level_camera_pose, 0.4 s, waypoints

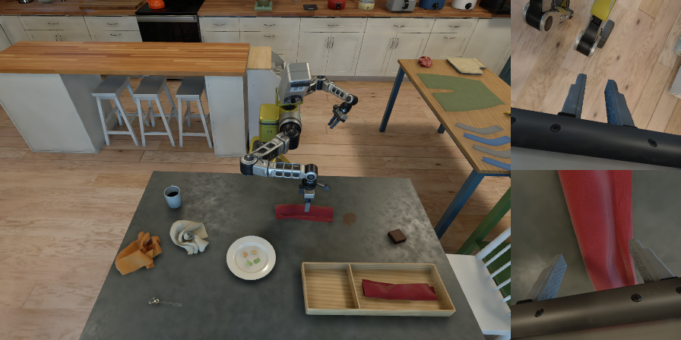R 245 1144 995, 0 100 0, -6 0 -100, 83. L 487 1129 1648, -49 87 -6, -20 -4 98, 26. Base. Camera 1210, -1 68 73, 100 1 0
R561786499500600500494500400083 L622782662451587494480496598026 B500500500

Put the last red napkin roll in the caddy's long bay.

R561792501500600500493500400073
